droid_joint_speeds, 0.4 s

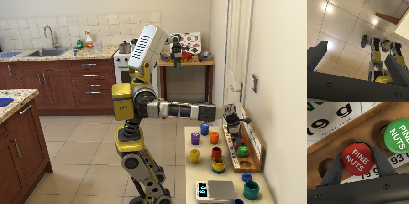R joints 92 33 -112 82 -107 67 -93, 567 -213 60, 30 -17 -94, -50 -87 0, 53. L joints 0 123 19 107 127 -96 25, 333 362 351, 0 0 -100, 0 -100 0, 110. Torso joints 416. Base. Camera -52 -1447 920, 10 91 -41, 99 -14 -6

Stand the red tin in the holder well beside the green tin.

[-0.02, -0.01, 0.00, -0.01, -0.01, -0.01, 0.00, 0.61, 0.00, 0.00, 0.00, 0.00, 0.00, 0.00, 0.00, 0.00, 0.000, 0.000, 0.000, 0.000]
